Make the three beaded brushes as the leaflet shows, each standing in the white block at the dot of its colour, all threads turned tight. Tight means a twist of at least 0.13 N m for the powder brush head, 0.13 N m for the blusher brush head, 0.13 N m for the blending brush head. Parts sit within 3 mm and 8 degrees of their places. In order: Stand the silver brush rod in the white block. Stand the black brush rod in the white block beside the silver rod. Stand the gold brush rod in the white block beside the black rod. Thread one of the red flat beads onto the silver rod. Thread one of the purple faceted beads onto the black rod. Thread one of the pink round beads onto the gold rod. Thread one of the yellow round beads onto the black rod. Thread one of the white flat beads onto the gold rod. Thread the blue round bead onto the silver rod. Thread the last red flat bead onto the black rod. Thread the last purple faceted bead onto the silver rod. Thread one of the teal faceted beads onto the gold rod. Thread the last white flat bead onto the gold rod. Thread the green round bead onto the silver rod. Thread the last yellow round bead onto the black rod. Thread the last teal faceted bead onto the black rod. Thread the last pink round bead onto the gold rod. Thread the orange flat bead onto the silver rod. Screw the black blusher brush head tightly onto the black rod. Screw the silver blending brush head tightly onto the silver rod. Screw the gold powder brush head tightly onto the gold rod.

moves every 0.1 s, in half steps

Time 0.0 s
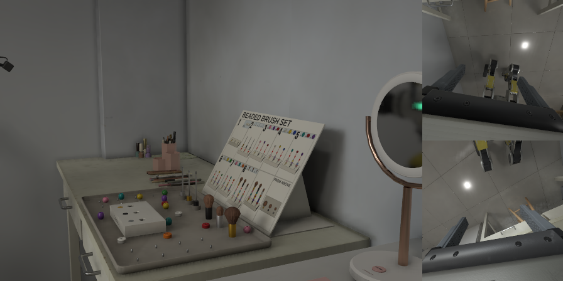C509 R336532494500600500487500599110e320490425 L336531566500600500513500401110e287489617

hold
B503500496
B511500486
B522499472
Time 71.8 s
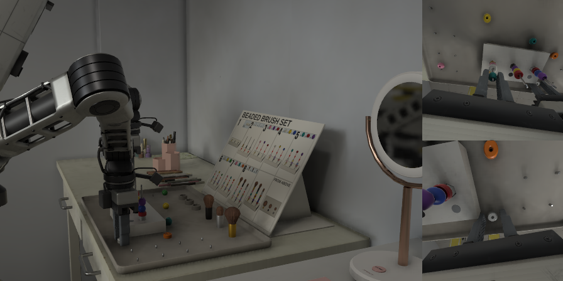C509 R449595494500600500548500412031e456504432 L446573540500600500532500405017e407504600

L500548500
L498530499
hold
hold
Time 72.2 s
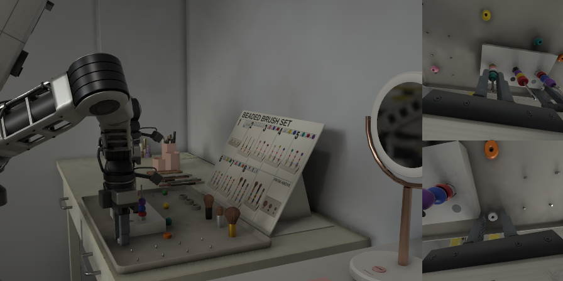C509 R449595494500600500548500412031e455504432 L446579540500600500532500405017e408507600

hold
R500500500500500500482 L502500501500500500513
hold
hold
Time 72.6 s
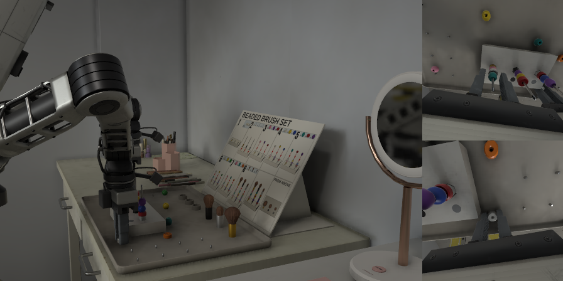C509 R449595494500600500548500412018e455504432 L446579540500600500532500405030e408507600

hold
R500496500 L500494500
R499476504500500500493 L500470500
R500452510500502500504e486474500 L500440503e485470497
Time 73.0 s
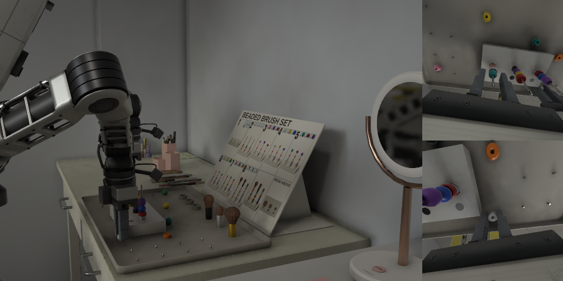C509 R449593495500600501548500412019e455503432 L446576540500600500532500405030e408506600

R498436523 L502418511500502500500e477464501
R498432538499502502500 L507416525500504500500e474470506
R497434549499504502500 L516452553
R495438555 L525492579500502500500
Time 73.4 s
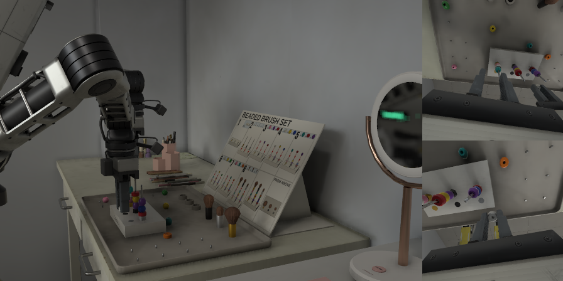C509 R449579502500600500546500411019e452496435 L448561546500600500530500405030e402501602

R493442561500502500500 L529524591502504501500
R495444565500504500500 L528540588
R496448568 L529548584501502498500
R495454570500502500500 L527550583501502498500
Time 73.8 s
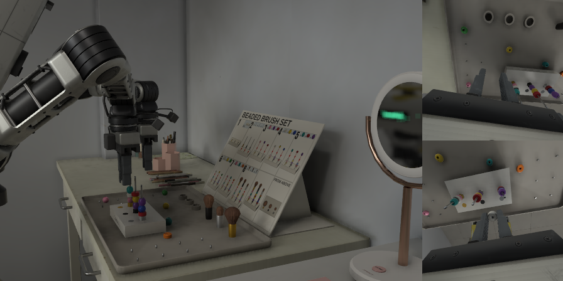C509 R448566516500600500544500410019e450492447 L454568565500600500528500404030e398509610

R495462573500504500500 L526552582500504500500e488528521
R494468574 L526554582
R493480576500502500500 L526554582501502498500
R495496573501504498500 L523556578501504498500
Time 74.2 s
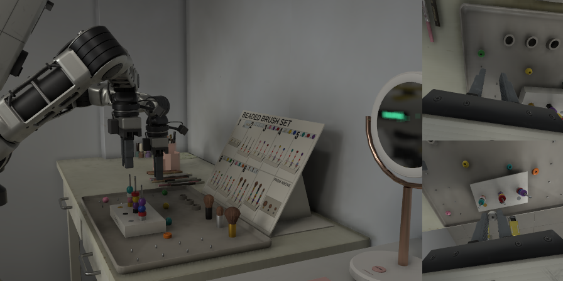C509 R446559534500600499542500409019e448491461 L461581585500600500525500403030e396516615

R496518554 L521556561
R498534530 L514548542502502501500
R501526513500502500500 L507528522
hold
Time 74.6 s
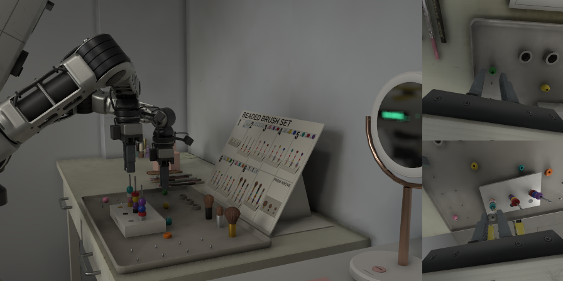C509 R446564540500600499540500409019e448493470 L463589592499600500524500403030e396521616

R500500500 L500500500
hold
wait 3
L500500497
hold
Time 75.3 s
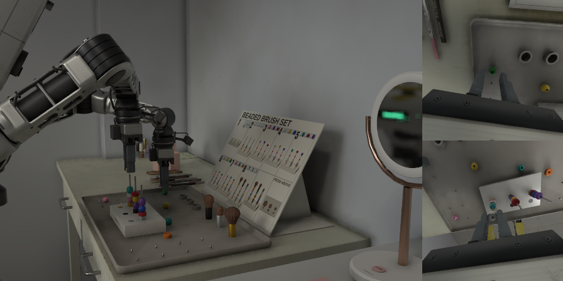C509 R446564540500600499540500409019e448493470 L463589592500600500524500403030e396521616

hold
hold
R500504500 L502514501
R500508500 L503526502498502499500
R500514500502500501500 L502528501
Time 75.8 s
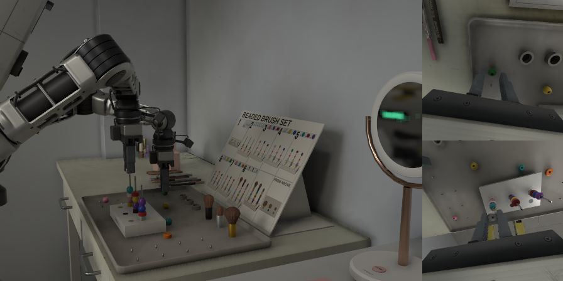C509 R446565540500600500540500409019e448494470 L463591592500600500524500403030e397522616

R500522500 L499520502
R503538500e503508507
R500550500e504512512 L502504501
R497534500 L502500501
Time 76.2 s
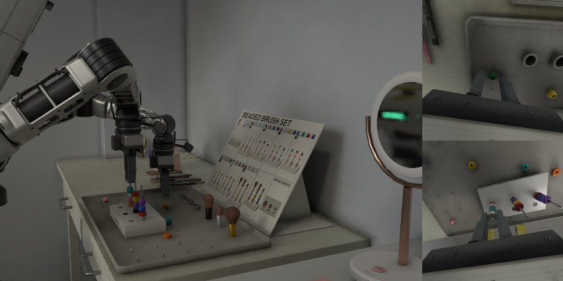C509 R446573540500600500540500409019e449496471 L464595592500600500523500403030e397524616

R500512500
hold
hold
hold
R500498500500500500510 L500500500500500500482
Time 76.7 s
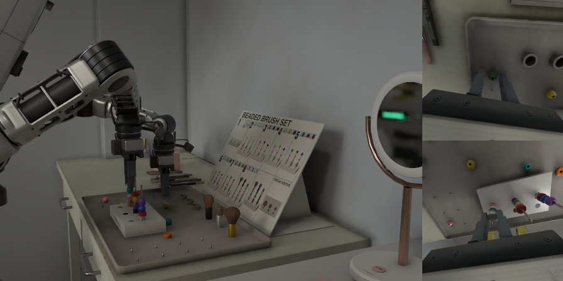C509 R446574540500600500540500409019e450496471 L464595592500600500523500403030e397524616

hold
R500500500
hold
R500494500 L500494497
R501466498 L499468487500500500493
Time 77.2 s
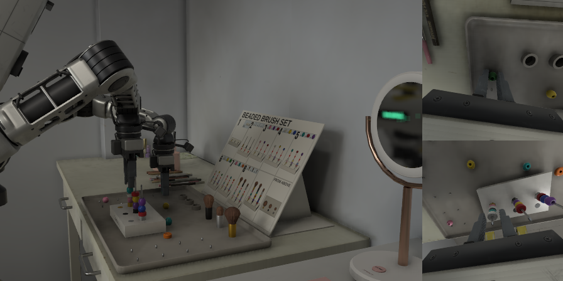C509 R446574540500600500540500409029e450496471 L464595592500600500523500403018e397524616

R510434493 L499440470500500500504e501466491
R533428474 L495430441
R560444457 L496438416
R578478445 L495448403
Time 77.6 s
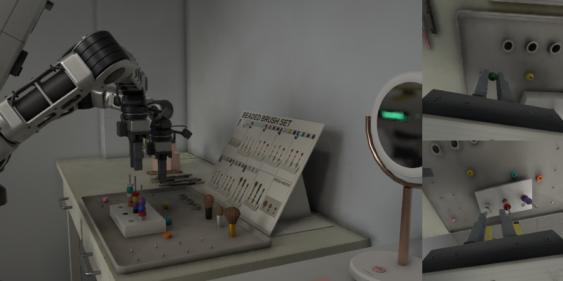C509 R451562536500600500540500409029e449492464 L463583583500600500523500403018e399516613

R585508438 L494452398
R587530436 L493458395
R585542438 L495462393e536466452
R583550441 L493464392500500500500e536466445
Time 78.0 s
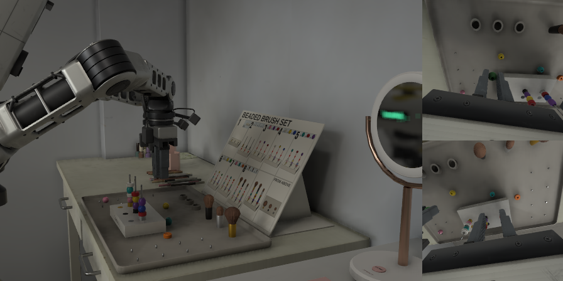C509 R472565521499600500540501409029e455498452 L461572558500600500523500403018e406510604

R579552443 L493466392e537470441
R576556444 L494472391e538476436
R572560446 L494474391e538480432
R564560455 L494478391e535482427
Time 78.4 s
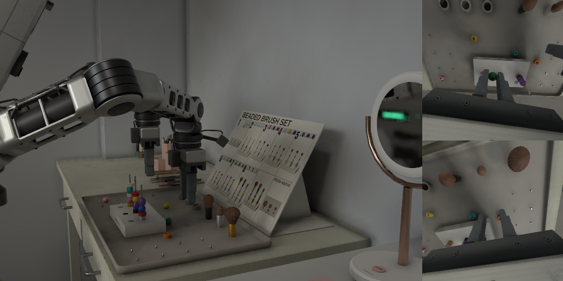C509 R488577509499600500540501409029e459506445 L459565534500600501523501403018e414504590

R549552466 L495482393
R525530481 L495496403
R509510494 L495506423
L496508458
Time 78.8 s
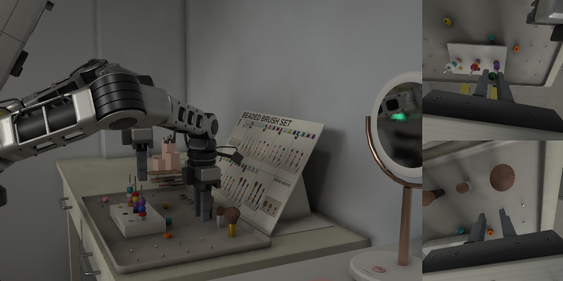C509 R495585504499600500540501409029e460511443 L458564516500600501523501403018e420502575

L499504487
hold
R500498500
hold
L500500500
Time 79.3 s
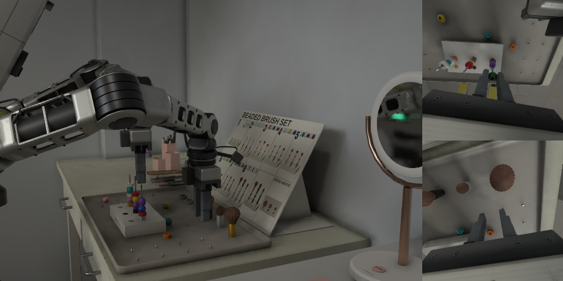C509 R495584504500600500540500409029e460511443 L458564512500600500523500403018e420503574

hold
L500504500
L502508501
L502514501
L500528500
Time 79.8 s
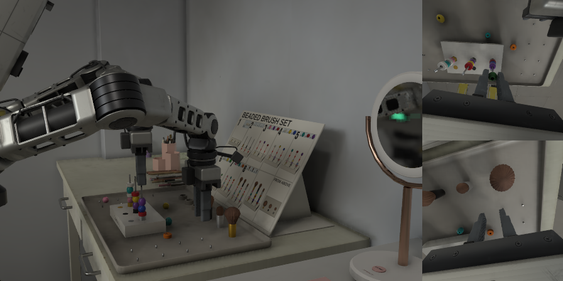C509 R495584504500600500540500409029e460511443 L458566512500600500523500403018e421503574

L500548500
L500544500
L500522500
hold
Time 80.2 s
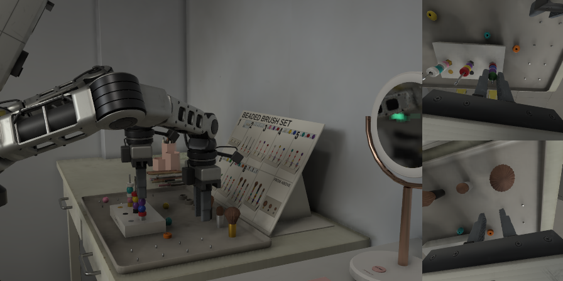C509 R495584504499600500540500409029e460511443 L458574513500600500523500403018e422507574

hold
L500500500500500500512
hold
hold
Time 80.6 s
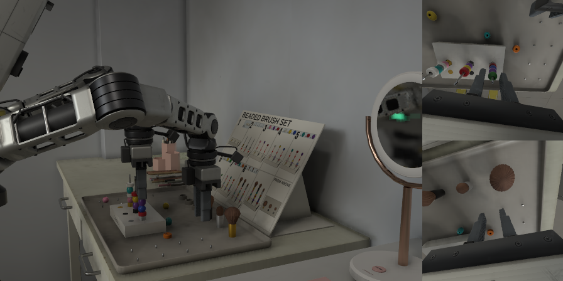C509 R495584504500600500540500409029e460511443 L458574513500600500523500403030e422507574

hold
L500496500
L500470500e494482498
L501444506e486470502
L506434529
